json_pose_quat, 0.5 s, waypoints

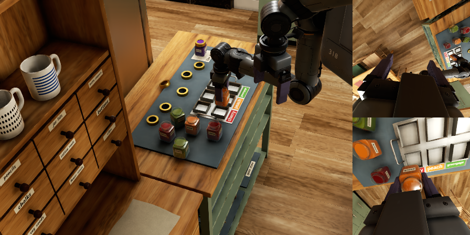R 175 -561 144, 0 1 -100, -78 -63 -1, 55. L 316 -54 583, 0 0 -100, 0 -100 0, 94. Base. Camera 887 691 1333, -27 -69 -67, -90 43 -8
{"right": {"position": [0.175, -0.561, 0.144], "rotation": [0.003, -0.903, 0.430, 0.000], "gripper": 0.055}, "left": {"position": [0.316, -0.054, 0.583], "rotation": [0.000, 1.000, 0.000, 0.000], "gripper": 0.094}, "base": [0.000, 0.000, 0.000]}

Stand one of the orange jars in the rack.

{"right": {"position": [0.109, -0.636, 0.108], "rotation": [-0.002, -0.907, 0.421, -0.001], "gripper": 0.044}}
